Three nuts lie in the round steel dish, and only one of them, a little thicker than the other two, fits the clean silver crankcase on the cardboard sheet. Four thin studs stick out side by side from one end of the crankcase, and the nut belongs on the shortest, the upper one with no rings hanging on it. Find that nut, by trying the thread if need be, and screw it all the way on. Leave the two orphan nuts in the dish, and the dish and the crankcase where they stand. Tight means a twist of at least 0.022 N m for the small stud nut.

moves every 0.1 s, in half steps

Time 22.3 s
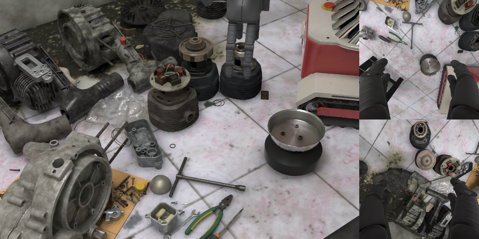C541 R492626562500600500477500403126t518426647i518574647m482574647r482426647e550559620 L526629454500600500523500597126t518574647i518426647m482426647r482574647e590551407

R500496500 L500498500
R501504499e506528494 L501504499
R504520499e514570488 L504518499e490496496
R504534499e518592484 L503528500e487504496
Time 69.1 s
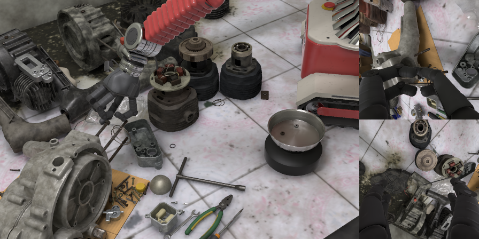C541 R492632562500600500477500403126t518426647i518574647m482574647r482426647e554580615 L440684464450580467563559550000t502493645i518488609m482489608r482511608e531583471

L522502485
L520492486t498506502
L517486491t498503500
L513482496
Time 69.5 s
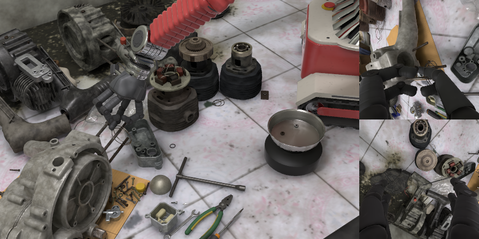C541 R492632562500600500477500403126t518426647i518574647m482574647r482426647e554580615 L444684462450580467563560550000t500503649i518488609m482489608r482511608e532582463

L507478498t500497498
L503484500t501497499
hold
L500496500
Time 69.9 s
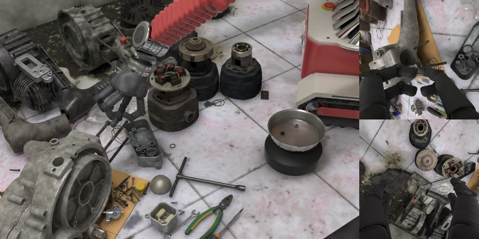C541 R492632562500600500477500403126t518426647i518574647m482574647r482426647e554580615 L445681461450580467563559550000t499502648i518488609m482489608r482511608e533580460

Lt501497499
hold
Lt501496499
hold
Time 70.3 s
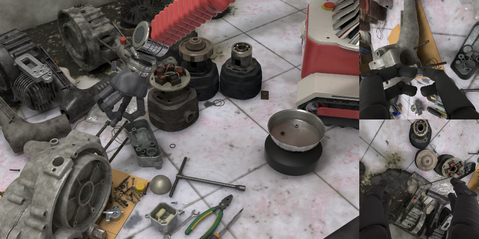C541 R492632562500600500477500403126t518426647i518574647m482574647r482426647e554580615 L445681461451580467563559550000t500501647i518488609m482489608r482511608e533580460

hold
Lt501497499
hold
L499494501
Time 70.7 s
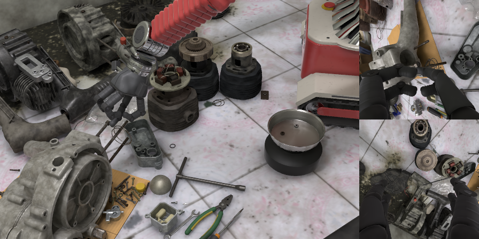C541 R492632562500600500477500403126t518426647i518574647m482574647r482426647e554580615 L445681461451580467563559550000t500500647i518488609m482489608r482511608e533580460

L496488501t501497499
L490484504
L487484507
L485490510
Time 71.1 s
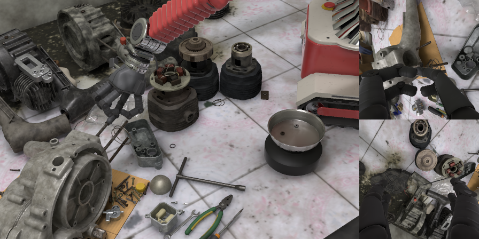C541 R492631562500600500477500403126t518426647i518574647m482574647r482426647e554580615 L444679462451580467563560550000t500498646i518488609m482489608r482511608e532579460

L483496509t502501500
L485502507t501502501
L486506506t500503501
L490512504t499502501
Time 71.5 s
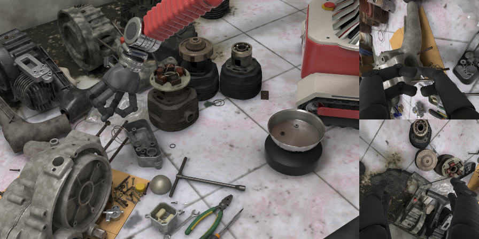C541 R492632562500600500477500403126t518426647i518574647m482574647r482426647e554580615 L440680464450580467563559550000t501498646i518488609m482489608r482511608e530580466

L496516501t498503501
L503516500
L510514496
L514512491t499502501
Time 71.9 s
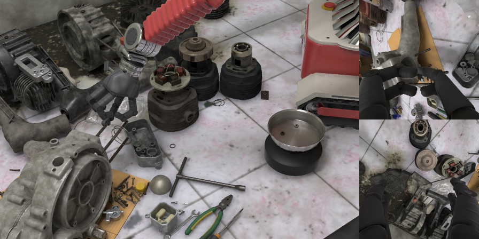C541 R492632562500600500477500403126t518426647i518574647m482574647r482426647e554580615 L440684464450580467563559550000t500500647i518488609m482489608r482511608e531583471

L517504491
L517496491t499501500
L517490491
L515486493
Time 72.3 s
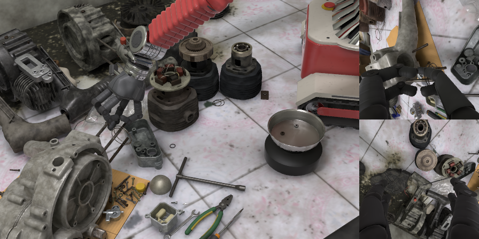C541 R492632562500600500477500403126t518426647i518574647m482574647r482426647e554580615 L443685462450580467563560550000t499503648i518488609m482489608r482511608e532583466

L510480496t501497498
L504476499t501498499
L499476501
L493478504t501497499
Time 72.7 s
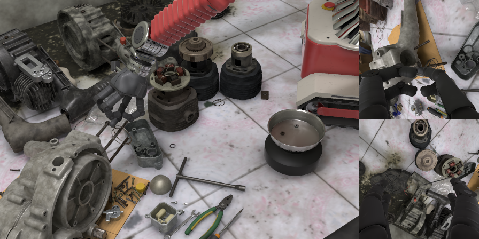C541 R492632562500600500477500403126t518426647i518574647m482574647r482426647e554580615 L445681461451580467563560550000t500502647i518488609m482489608r482511608e532579460

L487482507
L483488509
L479494513
L478502515t501499500
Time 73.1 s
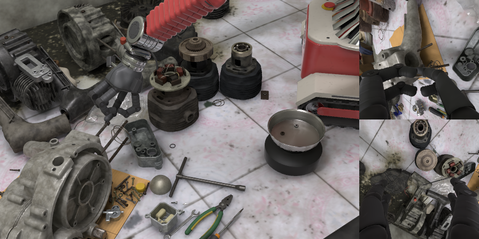C541 R492632562500600500477500403126t518426647i518574647m482574647r482426647e554580615 L442679463451580467563559550000t500499646i518488609m482489608r482511608e531579462

L485508507t500500501
L490512504t500501501
L497516503t500502502
L503518500t500503501
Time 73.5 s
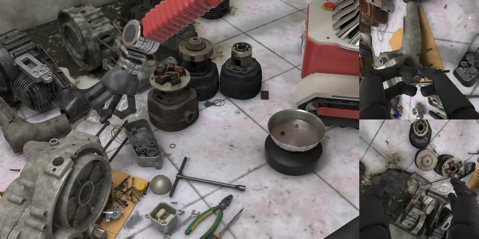C541 R492632562500600500477500403126t518426647i518574647m482574647r482426647e554580615 L439681464450580467563559550000t501497646i518488609m482489608r482511608e530582470

L510516496t499504502
L514512491t499504501
L515504490
L517496491
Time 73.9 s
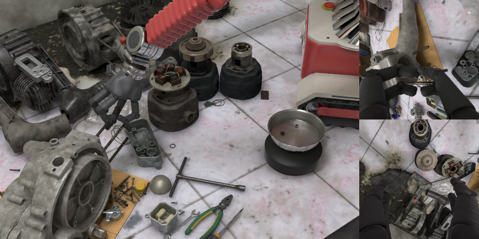C541 R492632562500600500477500403126t518426647i518574647m482574647r482426647e554580615 L441685463450580467563559550000t500502648i518488609m482489608r482511608e532584470

L518490493
L515484493t499499499
L510480496t500498499
L504478499t500498499
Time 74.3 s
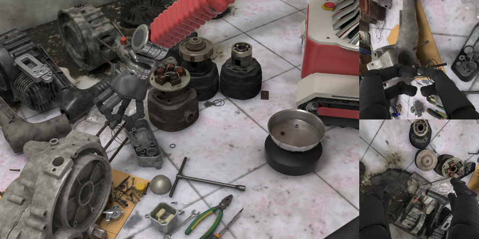C541 R492632562500600500477500403126t518426647i518574647m482574647r482426647e554580615 L445683461450580467563560550000t499502647i518488609m482489608r482511608e532581462

L499478501
L493476504
L487482507t501497499
L483488509t501497499
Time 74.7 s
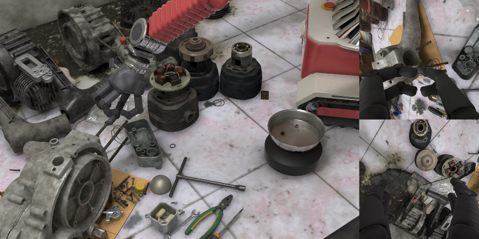C541 R492631562500600500477500403126t518426647i518574647m482574647r482426647e554580615 L444679461451580466563560550000t499502647i518488609m482489608r482511608e532579460

L480494512t501496499
L478500515
L482510510
L489514503
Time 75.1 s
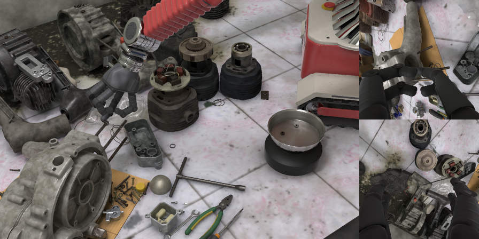C541 R492632562500600500477500403126t518426647i518574647m482574647r482426647e554580615 L440680464451580467563559550000t500496645i518488609m482489608r482511608e530580466

L496516501t500503501
L504520499t500504502
L511518494t499506502
L517514491t499507503
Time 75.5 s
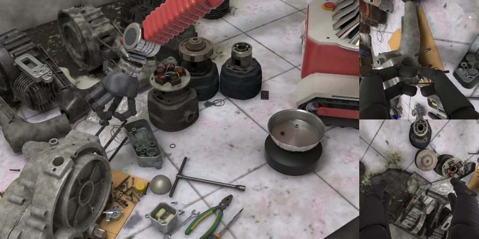C541 R492632562500600500477500403126t518426647i518574647m482574647r482426647e554580615 L439684464450580467563559550000t502496646i518488609m482489608r482511608e531583472

L520506488t498507502
L520498488
L517490491
L515484493t499499500
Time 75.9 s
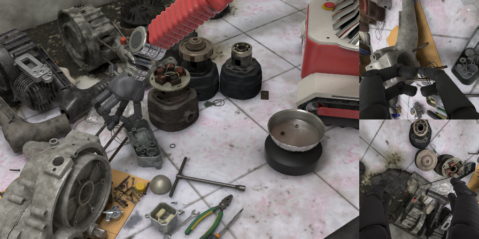C541 R492632562500600500477500403126t518426647i518574647m482574647r482426647e554580615 L443685462450580467563560550000t500503648i518488609m482489608r482511608e532583466

L511480494t500498499
L507478498t500497499
L499478501t501498499
L492480503
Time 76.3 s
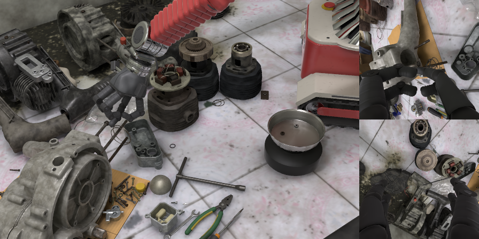C541 R492632562500600500477500403126t518426647i518574647m482574647r482426647e554580615 L444681461450580467563560550000t500501647i518488609m482489608r482511608e532579460

L489484506
L486488509t501499500
L480494512t501498500
L478500515
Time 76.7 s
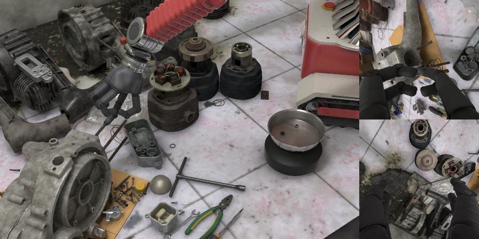C541 R492631562500600500477500403126t518426647i518574647m482574647r482426647e554580615 L442679462451580466563560550000t500500646i518488609m482489608r482511608e531579462

L480508514
L490514504
L496518501
L503520497t500505502
